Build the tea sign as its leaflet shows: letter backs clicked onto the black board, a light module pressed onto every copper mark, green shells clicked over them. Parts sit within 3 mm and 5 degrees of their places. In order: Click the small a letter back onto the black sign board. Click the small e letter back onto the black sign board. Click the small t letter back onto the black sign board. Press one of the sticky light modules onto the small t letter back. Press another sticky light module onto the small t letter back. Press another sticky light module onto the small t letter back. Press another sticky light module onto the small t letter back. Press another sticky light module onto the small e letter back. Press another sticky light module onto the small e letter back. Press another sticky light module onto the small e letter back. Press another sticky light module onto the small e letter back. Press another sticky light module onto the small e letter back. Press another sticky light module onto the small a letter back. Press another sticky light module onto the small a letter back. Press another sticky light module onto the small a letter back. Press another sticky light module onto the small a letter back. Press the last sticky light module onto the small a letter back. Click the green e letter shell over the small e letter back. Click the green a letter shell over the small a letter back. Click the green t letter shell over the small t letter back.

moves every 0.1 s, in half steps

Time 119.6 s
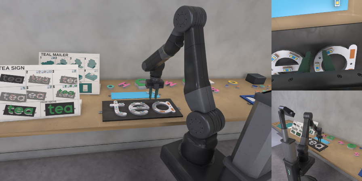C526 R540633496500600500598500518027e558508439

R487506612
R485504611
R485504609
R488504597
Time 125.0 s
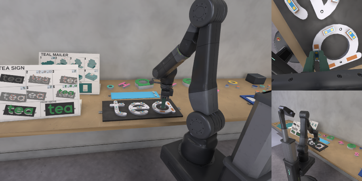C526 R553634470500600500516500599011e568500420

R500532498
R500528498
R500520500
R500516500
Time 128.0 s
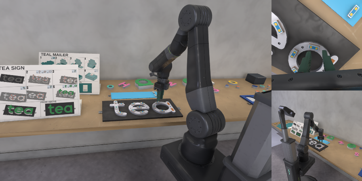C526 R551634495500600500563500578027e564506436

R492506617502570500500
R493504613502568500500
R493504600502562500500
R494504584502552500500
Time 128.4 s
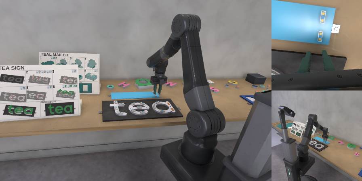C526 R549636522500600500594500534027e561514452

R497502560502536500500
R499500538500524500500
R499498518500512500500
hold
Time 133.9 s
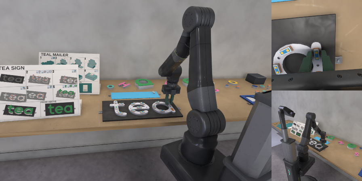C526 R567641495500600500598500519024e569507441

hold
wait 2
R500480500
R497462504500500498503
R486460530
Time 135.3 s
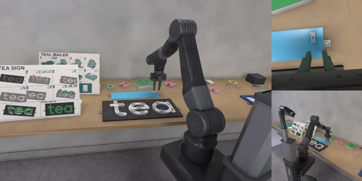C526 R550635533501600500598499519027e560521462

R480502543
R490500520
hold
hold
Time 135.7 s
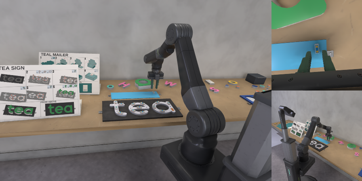C526 R546636542500600500598500519027e558525466

hold
R500516500
R502534500
R502540500
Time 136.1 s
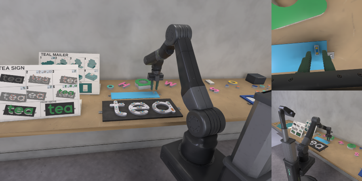C526 R546640542500600500598500519027e557527467

R500534498500500502473
R500522498
R500510498
hold
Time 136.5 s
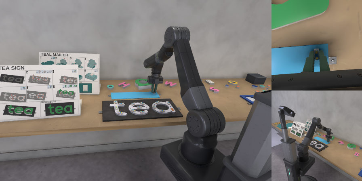C526 R547645542500600500598500519011e557529470

hold
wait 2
R500484498
R501466494
R506444481
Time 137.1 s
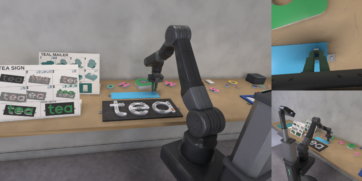C526 R547640541500600500598500519011e557527468

R513438462
R525456431
R536480405
R541494392
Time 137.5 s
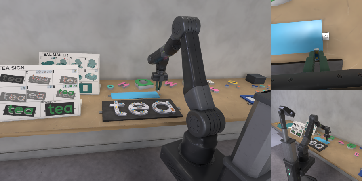C526 R553632525499600500598501519011e562517456

R542498388
R540498387
R539498389
R541498390
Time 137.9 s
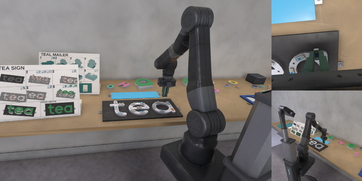C526 R561632501499600500598501519011e567507441

R541498392
R537498401
R530498414
R522500435
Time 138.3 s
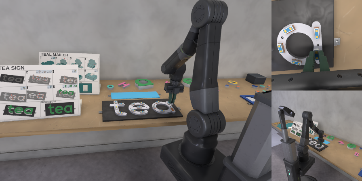C526 R569632481499600500598501519011e573501426

R516500456
R508500479
hold
hold
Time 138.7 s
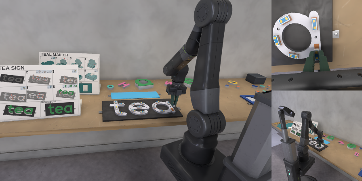C526 R570632477500600500598500519011e574500423

hold
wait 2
R500514498
R502528498
R500532500
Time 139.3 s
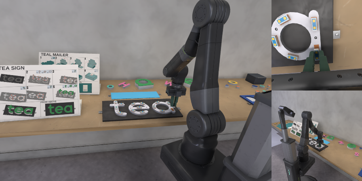C526 R570635477500600500598500519011e573500426

R500526500
R500522498
R500516498
R500508500
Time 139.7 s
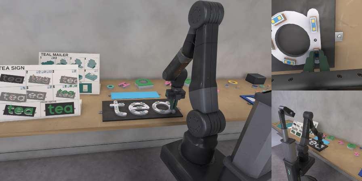C526 R570640477500600500598500519011e571502430

R500506500
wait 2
R500504500
R500504500500500498513
hold
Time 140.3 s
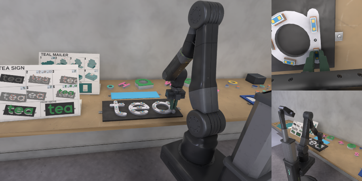C526 R570640477500600500598500519012e571502430

hold
hold
R500498498
hold
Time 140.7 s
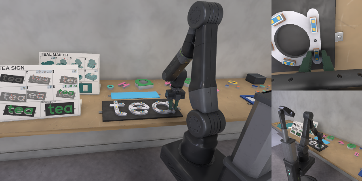C526 R570641478500600500598500519024e571502431

hold
hold
R500480500
R499460504500498500518
R499454526502484502500
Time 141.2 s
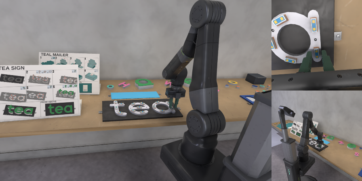C526 R570638478500600500598500519024e573501427

R497462557500468502500
R496476587500454500500
R496490607500442500500
R496498615500436500500
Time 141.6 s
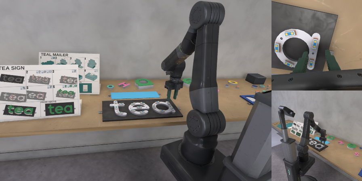C526 R570631492500600500589500545042e573503434

R494500617500436500500
R494500617502436500500
R495500615502434500500
R496500615502434500500
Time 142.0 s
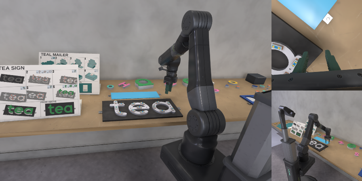C526 R569631518500600500558501581042e570512451

R495500615502436500500
R496498615502436500500
R495498615502434500500
R495498613502436500500
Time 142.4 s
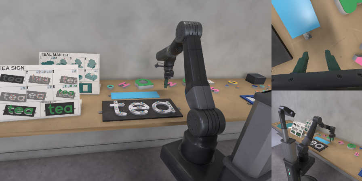C526 R568631546500600499507501600042e569524468

R496500609502438500500
R496498597502446500500
R495498580502454500500
R497498560502466500500
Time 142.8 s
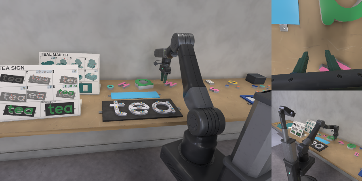C526 R567631568500600499466500594042e568539481

R498498540502478500500
R499498518502488500500
hold
R498496498
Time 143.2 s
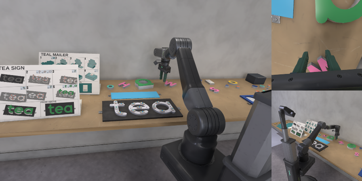C526 R567631573500600500456500590042e567544485

hold
hold
hold
B502497495
B507489482
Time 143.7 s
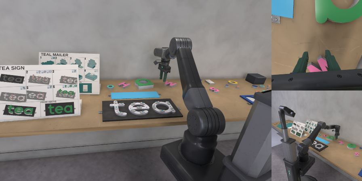C526 R567631574500600500457500590042e568544485

B514479465
B519470450
B522465441
R504498498500500500500 B523464440
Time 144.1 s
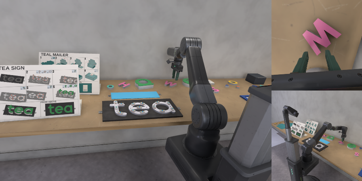C526 R601631587500600500469500595042e589544499

B520468446
B515477459
B508488477
hold
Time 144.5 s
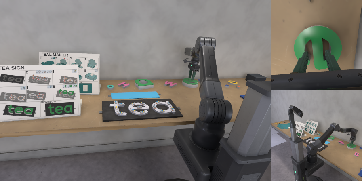C526 R634631595500600500482500598042e611543509

hold
hold
hold
hold
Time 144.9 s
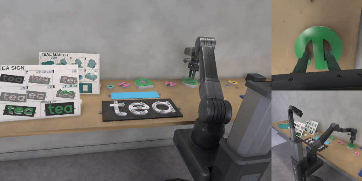C526 R633631594500600500482500598042e610544509

R498498498
hold
hold
hold
R502512502
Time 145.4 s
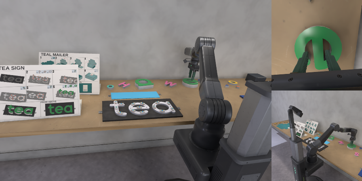C526 R633631594500600500482500598042e610544509

R502528506
R502538504
R500536500
R500534498
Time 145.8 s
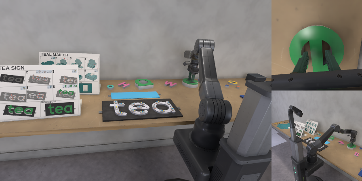C526 R634638596500600500482500598042e611548511

R500528498500500500460
R500518498500500500460
R500508498500500500460
hold
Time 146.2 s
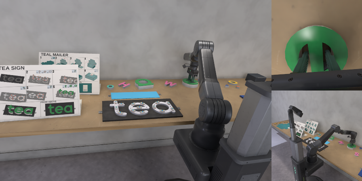C526 R634643596500600500482500598031e611550513

R498498498500500500469
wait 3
R500498498
hold
hold
R500486498
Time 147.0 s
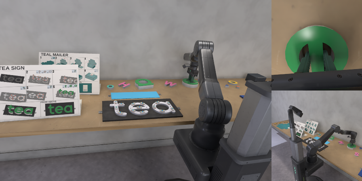C526 R634643596500600500482500598029e611550513

R498470496
R494440494
R485420487
R461422465
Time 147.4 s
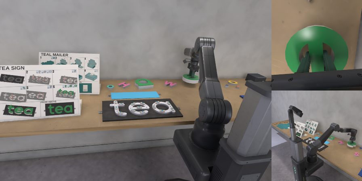C526 R632630594500600500482500598029e610544509

R433442441
R414468427
R405490421500500500500
R403500419
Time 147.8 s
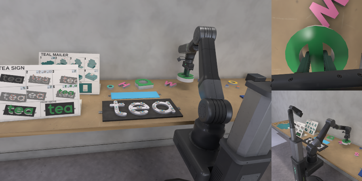C526 R613625578500600500482500598029e602529497

R405500417
R405500417
R405500419
R405500419
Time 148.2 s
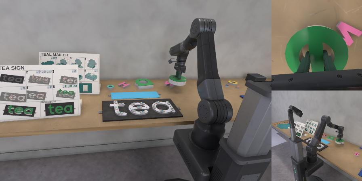C526 R595625563500600500482500598029e592518484

R405500419
R405500417
R405500419
R405500419
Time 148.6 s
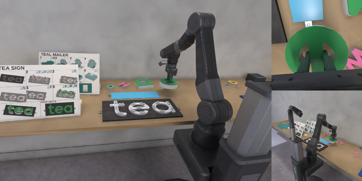C526 R572626544500600500482500598029e584512472

R405500419
R407500419
R407500419
R407500419
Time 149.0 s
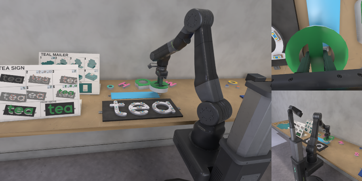C526 R551626526500600500482500598029e577508461

R407500419
R405500419500500500500
R405500419
R405500419
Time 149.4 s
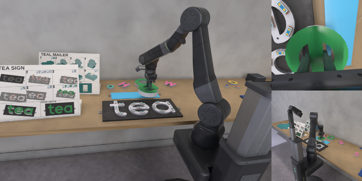C526 R530627509501600501482500598029e570507452

R409500421
R416500426
R425500436
R442500452
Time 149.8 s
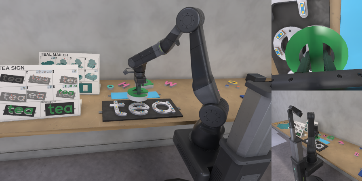C526 R512627494501600501482500598029e563508445

R461498467
R483498483
hold
hold
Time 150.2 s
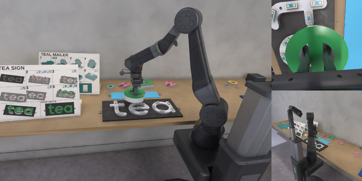C526 R509627491500600500482500598029e560508444

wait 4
R504498500
hold
hold
R502498500
hold
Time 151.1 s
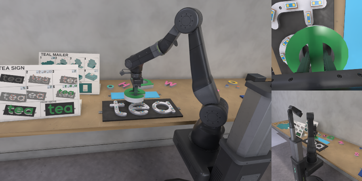C526 R509627491500600500482500598029e560508444

R507500491
R514502477
R523504458
R532506445
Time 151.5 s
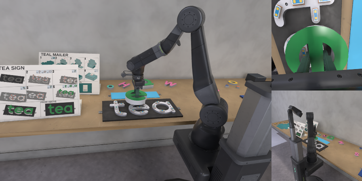C526 R512628485500600500482500598029e562507441

R534506443
R528504452
R518510469
R509522487
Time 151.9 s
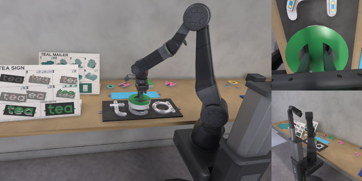C526 R517631476500600500482500598029e566504436

R504528498
R502528500
R502524500
R502520500
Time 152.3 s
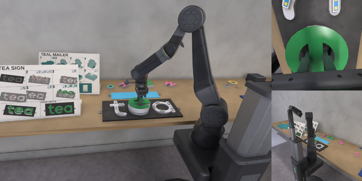C526 R517637476500600500482500598029e562506438

R502518500
R502516500
R502512500
hold
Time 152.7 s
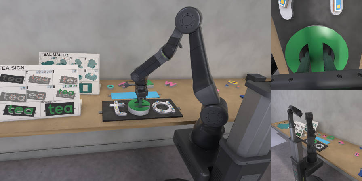C526 R517640476500600500481500598029e559508439

hold
R502506500
R502514500
R502520500
R502526500
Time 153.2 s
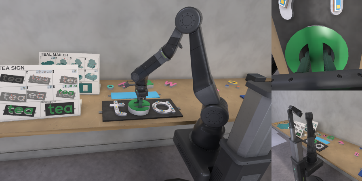C526 R517640476500600500481500598029e559508440

R502528500
R502526500
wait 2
R502518500
R502510500
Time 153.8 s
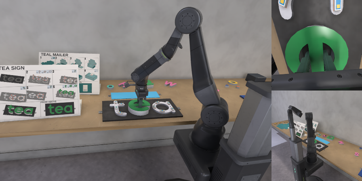C526 R517640476500600500481500598029e559508440

R502504500
R502496500
hold
hold
R502496500500500500513
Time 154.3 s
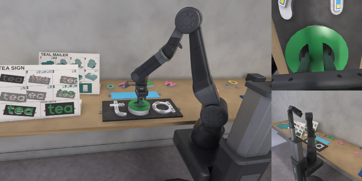C526 R517640476500600500481500598029e559508440

hold
hold
hold
hold
hold
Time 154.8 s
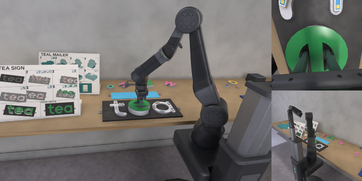C526 R517640476500600500481500598042e560507439

hold
hold
R502470500
R502446506500502500500
R507456536502514500500
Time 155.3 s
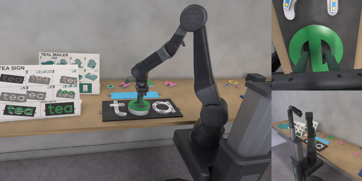C526 R517633478500600500483500599042e564505438

R508484572500528500500
R508498600500538500500
R511500611500544500500
R513498615500546500500
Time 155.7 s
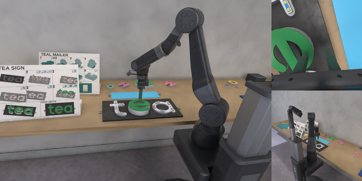C526 R519632499500600500513500599042e563508447

R515498617500548500500
R513498617502548500500
R513498617502546500500
R513498615502546500500
